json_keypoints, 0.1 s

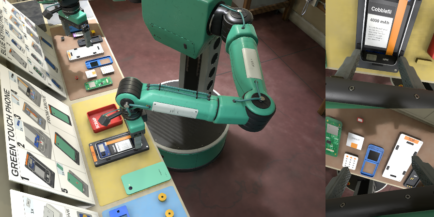R 437 -245 946, 0 0 -100, 0 -100 0, 110. L 605 190 840, 0 0 -100, -50 -86 0, 68. Base. Camera 1032 636 1680, -52 -40 -75, -61 79 1
{"right": {"points": [437.1, -245.2, 1066.3, 436.9, -180.1, 946.4, 436.9, -310.1, 946.2]}, "left": {"points": [605.2, 190.1, 959.7, 582.8, 151.9, 839.8, 627.2, 228.1, 839.6]}, "base": [0.0, 0.0, 0.000]}

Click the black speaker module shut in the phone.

{"right": {"points": [437.0, -245.2, 1066.3, 436.9, -180.1, 946.3, 436.9, -310.1, 946.2]}, "left": {"points": [604.1, 191.1, 965.9, 581.7, 152.9, 845.9, 626.1, 229.1, 845.8]}}
